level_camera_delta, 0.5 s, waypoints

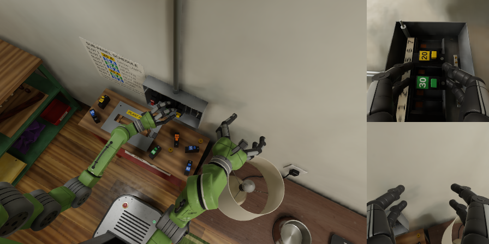R 216 592 220, 59 33 74, 76 10 -65, 90, tips 18 -53 146, 18 53 147, -18 53 147, -18 -53 147. L -21 882 429, 88 -5 48, 4 100 3, 55, tips 18 35 146, 18 -35 147, -18 -42 147, -18 43 147. Base. Camera 1972, 4 92 39, 100 -4 0

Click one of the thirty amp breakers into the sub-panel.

R499500500500500500501t500500500i500501499m500501499r500499499 L508499514500500500501t500500500i500500500m500543487r500455487 B500500500
